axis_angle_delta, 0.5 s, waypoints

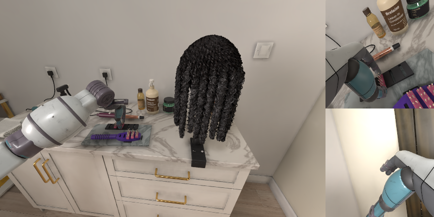R 437 -559 554, 80 -12 -58, 17 -89 42, 119, tips 21 -14 152, 30 130 154, 6 130 155. L 870 297 50, 1 0 -100, -100 -8 -1, 20, tips 21 -29 153, 23 -85 154, 9 -54 89. Base. Head 6 29. Camera 262 9 482, 87 9 -48, 10 -100 0

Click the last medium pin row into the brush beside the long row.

right position: 0.0 0.0 0.0
left position: -3.7 -2.0 4.8; rotation: -0.06 -0.05 1.00 2.3; gripper: 0.5; thumb: 0.1 -1.3 -0.3; index: 0.2 1.3 -0.3; middle: 0.0 0.0 -0.7
base: 0.0 0.0 0.0
